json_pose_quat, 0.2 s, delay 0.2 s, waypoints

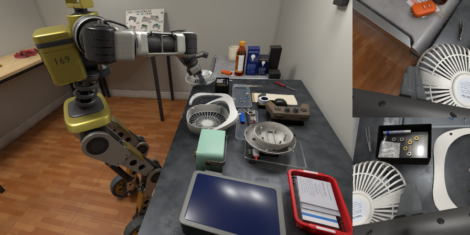R 552 19 803, 43 -23 -87, -45 -90 1, 0. L 621 197 805, 55 -16 -82, -30 -95 -2, 0. Base. Camera -18 -815 1271, 34 75 -57, 88 -46 -8
{"right": {"position": [0.552, 0.019, 0.803], "rotation": [0.063, 0.942, -0.220, 0.244], "gripper": 0.000}, "left": {"position": [0.621, 0.197, 0.805], "rotation": [0.038, 0.942, -0.147, 0.299], "gripper": 0.000}, "base": [0.000, 0.000, 0.000]}

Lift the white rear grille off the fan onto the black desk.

{"right": {"position": [0.550, 0.018, 0.803], "rotation": [0.055, 0.943, -0.218, 0.245]}, "left": {"position": [0.621, 0.195, 0.804], "rotation": [0.046, 0.942, -0.149, 0.297]}}
